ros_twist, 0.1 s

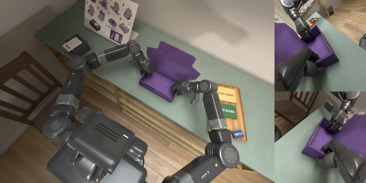R 590 -116 833, 0 0 -100, 6 100 0, 5, tips 15 36 124, 21 55 126, 4 57 125, -13 58 121, -28 58 109. L 589 118 833, 0 0 -100, -7 100 0, 5, tips 15 -37 124, 21 -56 125, 4 -57 125, -12 -59 121, -28 -59 110. Base. Camera 153 -53 1602, 37 18 -91, 54 -84 5

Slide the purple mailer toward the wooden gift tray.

right_twist: {linear: {x: 0.000, y: 0.000, z: 0.000}, angular: {x: 0.00, y: 0.00, z: 0.00}}
right_gripper: {position: 0.000}
right_thumb: {thumb_x: -0.005, thumb_y: -0.061, thumb_z: 0.015}
right_index: {index_x: 0.001, index_y: 0.036, index_z: 0.010}
right_middle: {middle_x: 0.000, middle_y: 0.016, middle_z: 0.005}
right_ring: {ring_x: 0.000, ring_y: 0.016, ring_z: 0.005}
right_little: {little_x: -0.004, little_y: 0.011, little_z: 0.001}
left_twist: {linear: {x: 0.000, y: 0.000, z: 0.000}, angular: {x: 0.00, y: 0.00, z: 0.00}}
left_gripper: {position: 0.004}
left_thumb: {thumb_x: -0.005, thumb_y: 0.055, thumb_z: 0.015}
left_index: {index_x: 0.001, index_y: -0.036, index_z: 0.010}
left_middle: {middle_x: 0.000, middle_y: -0.021, middle_z: 0.006}
left_ring: {ring_x: -0.002, ring_y: -0.018, ring_z: 0.007}
left_little: {little_x: -0.006, little_y: -0.019, little_z: 0.004}
cmd_vel: {linear: {x: 0.000, y: 0.000}, angular: {z: 0.00}}
